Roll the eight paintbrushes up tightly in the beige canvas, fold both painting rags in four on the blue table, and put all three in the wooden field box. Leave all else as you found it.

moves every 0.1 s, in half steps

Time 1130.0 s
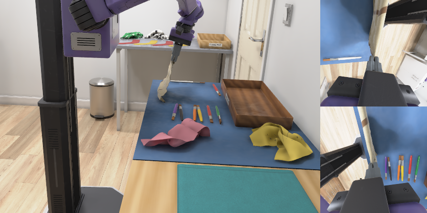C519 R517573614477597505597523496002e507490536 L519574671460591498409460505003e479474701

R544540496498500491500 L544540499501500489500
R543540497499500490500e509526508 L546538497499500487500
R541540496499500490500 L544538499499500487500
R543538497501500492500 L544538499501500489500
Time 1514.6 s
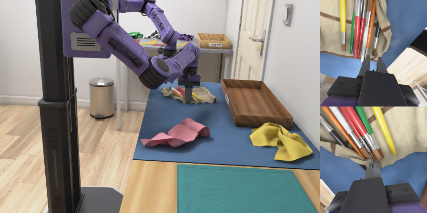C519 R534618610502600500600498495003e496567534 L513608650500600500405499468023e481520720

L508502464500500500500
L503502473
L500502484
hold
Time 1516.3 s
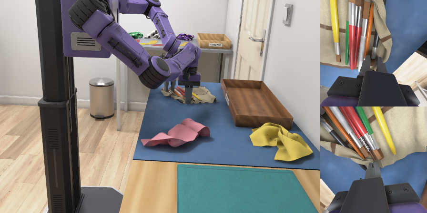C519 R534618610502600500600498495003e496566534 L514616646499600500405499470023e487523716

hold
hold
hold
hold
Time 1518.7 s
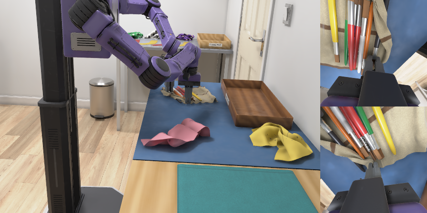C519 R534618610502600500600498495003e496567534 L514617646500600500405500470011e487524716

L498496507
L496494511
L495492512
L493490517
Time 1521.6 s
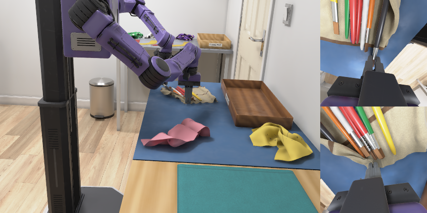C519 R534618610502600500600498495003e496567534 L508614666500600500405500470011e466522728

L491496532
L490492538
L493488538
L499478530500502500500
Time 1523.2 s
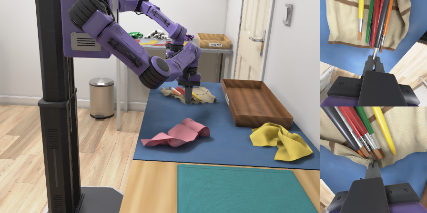C519 R534618610502600500600498495003e496567534 L522605666499600500403499474011e471519726

L539502471
L539504471500502500500
L538508470500504500500
L536512471
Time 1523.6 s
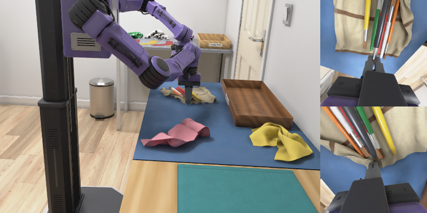C519 R534618610502600500600498495003e496567534 L529606661499600500403499476011e479518721

L534516473
L531520475500504500500
L528526478
L521532482
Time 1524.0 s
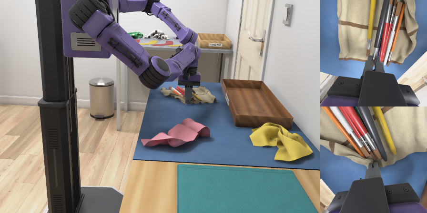C519 R534618610502600500600498495003e496567534 L534609657499600500403499478011e486519717

L514534488e515520487
L506532495
L503526497
L502520499
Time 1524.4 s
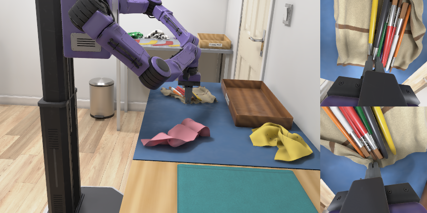C519 R534618610502600500600498495003e497567534 L535614656499600500402499478011e488522714

hold
L500506500
L500502500
hold
hold
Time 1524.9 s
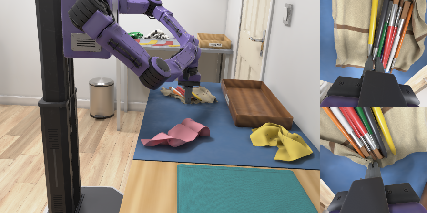C519 R534618610502600500600498495003e497567534 L535616656499600500402499478011e489522714

hold
R502502499500498500510 L500500500500500500503
R502502499500498500506
R502500499500500500504 L500500500500500500506
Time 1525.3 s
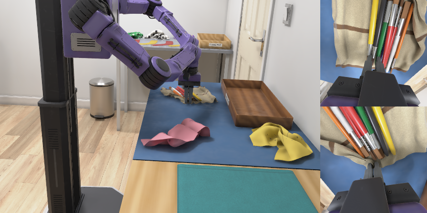C519 R534618610502600500600498496007e497567534 L535616656499600500402499478017e489522714

hold
hold
hold
R499498498 L500498500
R499494498500498497500 L500492500
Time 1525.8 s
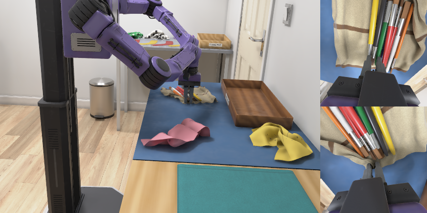C519 R534618610502600500600498495013e497567534 L535616656499600500402499478017e489522714

R499486498500494497503 L497482503
R499474498503490497503 L492468507
R496464495503488497500 L484456512
R493458495503486497500e502492485 L475452520
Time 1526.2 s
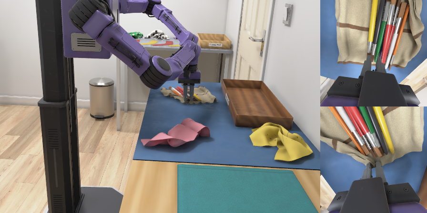C519 R534614609503600501600497500016e498566532 L534611657499600500402499478017e487520716

R491456492503486497500e501492483 L467456526
R491458492503486497500e500494482 L461462531
R491460489505486496504 L458470534500500500503
R489462491505484496500 L454476535
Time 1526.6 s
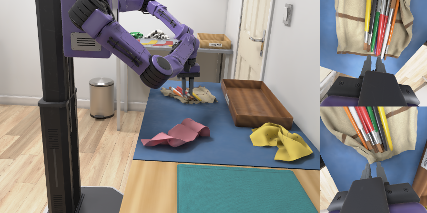C519 R533607608505600504600495508020e498564529 L528604661500600500402499478020e479517722

R489466488505484496500 L452484536
R491472492505484496500 L451492535
R493480492503484497503 L451502532
R496488495503486497500 L460508524
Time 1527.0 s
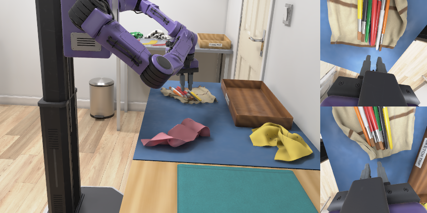C519 R531602606507599507598492517023e498563525 L520602667500600499402500478020e468518727

L472512516
R499498498502496499500 L485510507
hold
hold
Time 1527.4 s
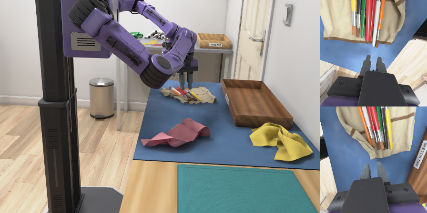C519 R531601606508599508597491521023e498563524 L516604669500600500402499478020e465519728

hold
L498508501500500500497
L498516501500498500495
L498526501500498500496
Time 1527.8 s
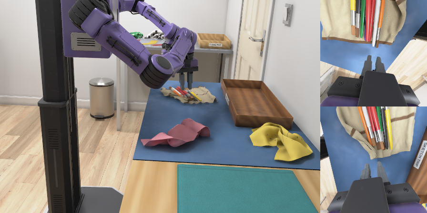C519 R531601606508599508597491521023e498563524 L516606669499600500403499477013e465519728

L496532501500496500495e505512496
L497536503500496500500e503514497
L496538501500496500500
L497538500500496500500
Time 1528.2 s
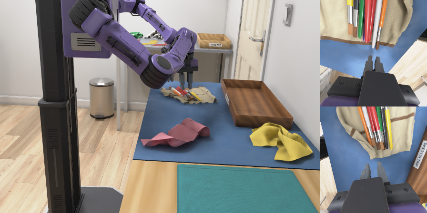C519 R531601606508599508597491521023e498563524 L515612670499600500403499475010e466521728

R500500500 L496538498500496500497
L497532500
L499526498
L500516494500498500500
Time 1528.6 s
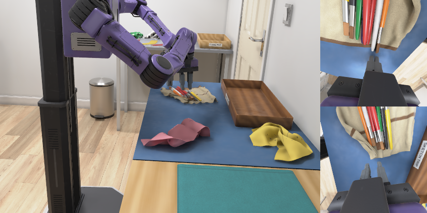C519 R531601606508599508597491521023e498563524 L515617670499600500403499474003e468522727

L501508492
L502502487
L504500483
L506498479
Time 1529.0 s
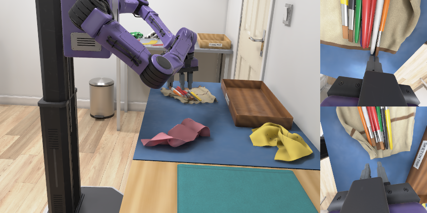C519 R531601606508599508597491521023e498563524 L516618667499600500404499473003e471523726

L506498479
L506498479
L506500479
L506500476
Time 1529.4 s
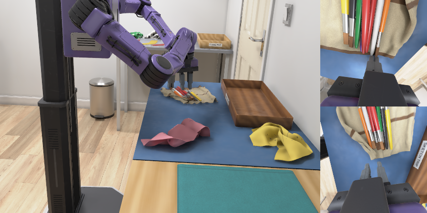C519 R531601606508599508597491521023e498563524 L516618664499600500404499473003e474522724

L504500478
L504500480
L502500487
L502498496
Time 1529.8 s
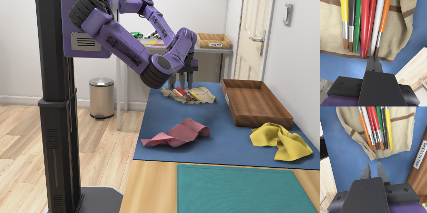C519 R531601606508599508597491521023e498563524 L517618661499600500404499473003e477522722

L501496507
L500494518
L501494526
L505494527
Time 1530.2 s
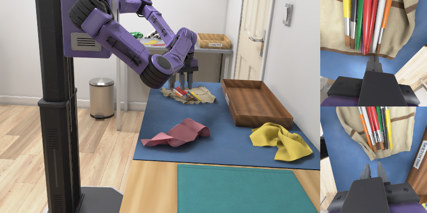C519 R531601606508599508597491521023e498563524 L517617664499600500404499473003e475522724

L512494526
L520496523
L526498520
L529502512
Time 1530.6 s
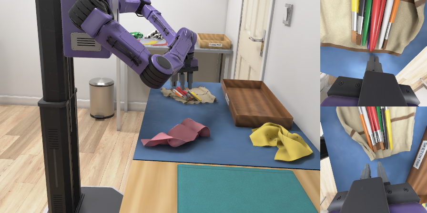C519 R531601606508599508597491521023e498563524 L521616668499600500404499473003e474521724

L528506505e509508495
Re497506503 L521508497e515508493
L513508494
L508506491
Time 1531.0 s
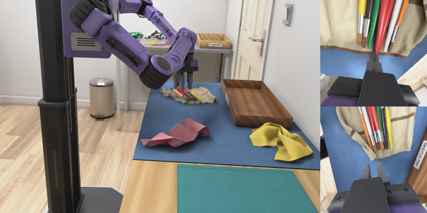C519 R531601606508599508597491521023e498564524 L524617667499600500404499473003e476522723

L505502490
L504500486
L504500486
L504500483
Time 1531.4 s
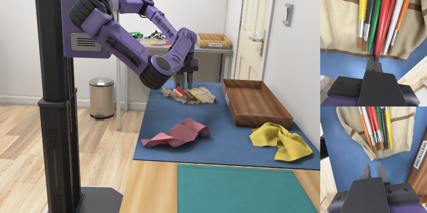C519 R531601606508599508597491521023e498564525 L525618665499600500404499473003e478522722

L502500485
L502500485
L501498489
L500492494
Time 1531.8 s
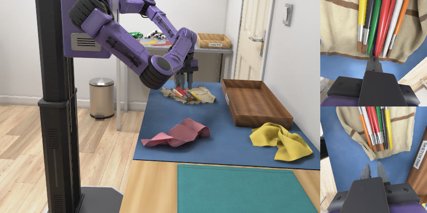C519 R531601606508599508597491521023e498564525 L525618663499600500404499473003e480522721

L497486500499500498505
L490476504
L481468503500498497503
L473464500
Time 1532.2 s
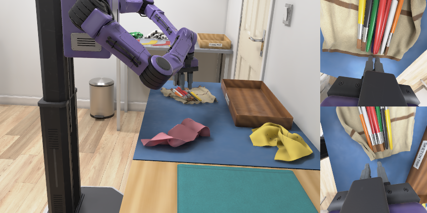C519 R531601606508599508597491521023e498564525 L524613663500600500404500473008e478521722

L465466493
L460472487
L456476483500498500503
L455482481500498497500
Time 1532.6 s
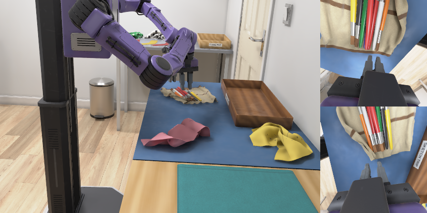C519 R531601606508599508597491521023e498564525 L517609661501600500404501472011e474519725

L453486480
L453490477
L454492474500498500504e494504505
L455496473e497506503
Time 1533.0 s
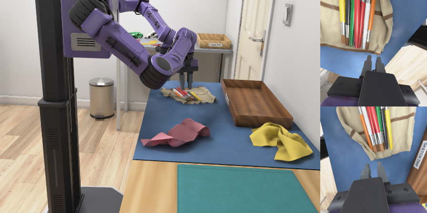C519 R531601606508599508597491521023e498564525 L509607657502600500404502471015e471519726

L458500476499498498500e497508500
L466504479499498498500e500504497
L477506486e502506499
L486504491
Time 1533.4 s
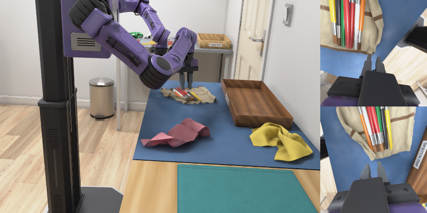C519 R531601606508599508597491521023e498564525 L504607654503600499405503470015e471520726

hold
hold
hold
R500502500498494501500 L500504500
R501506502497490503500 L500510497
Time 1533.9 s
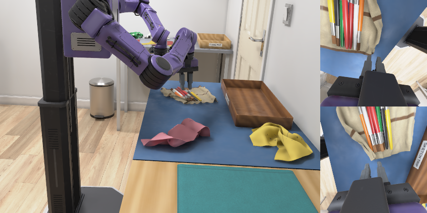C519 R531601606507599508597491522023e498564525 L503608654503600499405503470015e471521726

R503512503495482504500 L500516497501498502500
R504516505494478502500 L500520497
R505520506493474504500e501504520 L500522497500498503500
R505522506493472504500e500506521 L500524497500498503500
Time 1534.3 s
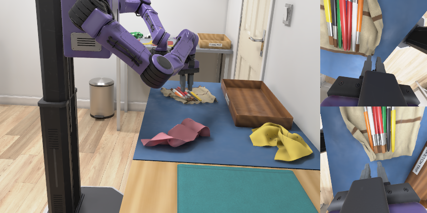C519 R532604607505600506594494533023e498563527 L503611653502600500405502469015e474521724

R505526506491472505500e498506523 L500524497
R507528505493472504500e498504523 L502524496500498503500
R507534505493474504500e497506521 L500524494
R504540505495478504500e494510518 L499524496500496503500
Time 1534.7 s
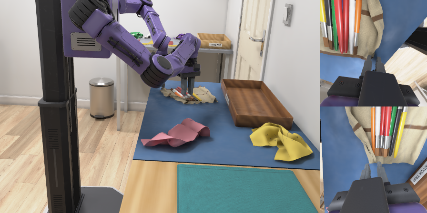C519 R533609608501600502588498548023e498564531 L504615653500600500405500468015e476523723

R504542505497486503500e492512515 L499520496
R501538502e491512508 L499514498
R501526502 L500508500
L500504500
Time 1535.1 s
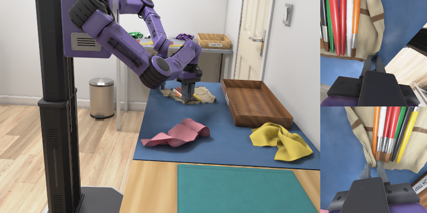C519 R533615608500600500584500554023e497566533 L503618652499600500406499467015e478524722

hold
hold
hold
R500500500500500500496 L500500500500500500496
hold
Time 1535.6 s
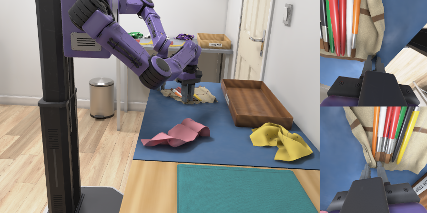C519 R533616608500600500584500554021e497566533 L503618652499600500406499467011e478524722

R500500500500500500496
R500498500500500500496
hold
hold
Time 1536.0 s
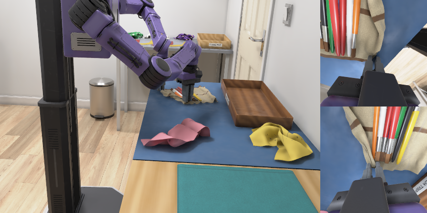C519 R533615608500600500584500554015e497566533 L503618652499600500406499467011e478524722

R499500498 L500500500500500500503
R499500498500500500496 L500500500500500500497
L500500500500500500496
R498500501500500500497
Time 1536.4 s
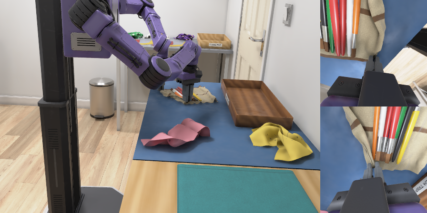C519 R533615608500600500584500554011e497566533 L503618652499600500406499467010e478524722

L499500498500500500497
R500500500500500500504
hold
L500500500
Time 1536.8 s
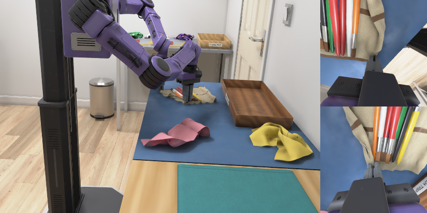C519 R533615608500600500584500554008e497566533 L503618652499600500406499467005e478524722

R500500500500500500497 L500500500500500500497
hold
hold
hold
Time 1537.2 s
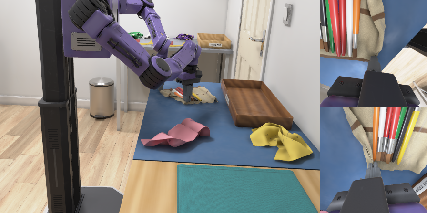C519 R533615608500600500584500554003e497566533 L503618652499600500406499467000e478524722

R500500500500500500497
hold
hold
R500500500500500500505
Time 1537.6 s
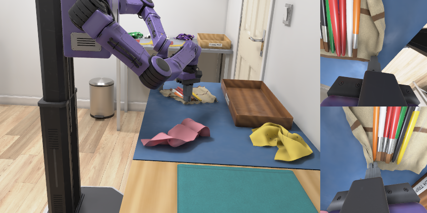C519 R533615608500600500584500554002e497566533 L503618652499600500406499467000e478524722

hold
hold
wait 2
R497494500500502500500 L500494500
R496488498500504500500 L500486500500500500506
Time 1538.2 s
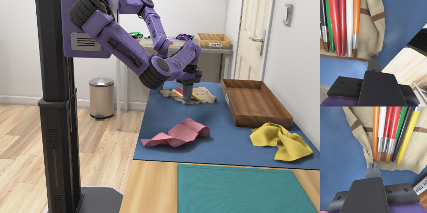C519 R533615608500600500584500554003e497566533 L503618652499600500406499467000e478524722

R495478497500506500500 L500476500
R490470495500510500500e503494492 L500470500500500500509
R483470493500514500500 L500468500
R479476491499516498500 L500468500500500500511
